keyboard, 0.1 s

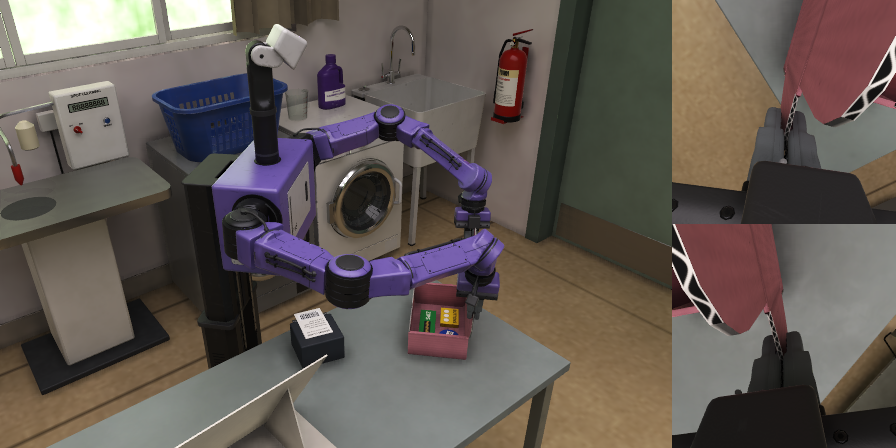R 315 904 1160, 2 98 19, 98 1 -18, 6. L 364 904 1453, -2 98 -19, -100 -1 7, 6. Base. Camera 1889, -1 49 87, 100 3 0

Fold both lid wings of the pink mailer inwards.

R> a1 e1 x6 L> x6
